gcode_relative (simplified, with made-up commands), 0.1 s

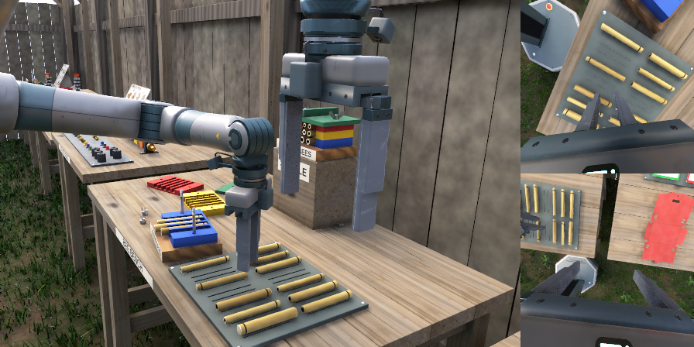R 482 -362 321, 0 0 -100, 0 -100 0, 128. L 569 -28 70, -1 1 -100, 79 61 0, 34. Base. Camera 159 -754 495, 49 82 -28, 86 -51 2

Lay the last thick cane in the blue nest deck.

T2 G91 G1 X7.1 Y-22.6 Z-4.2 A0.0 B0.0 C9.0 S33.5
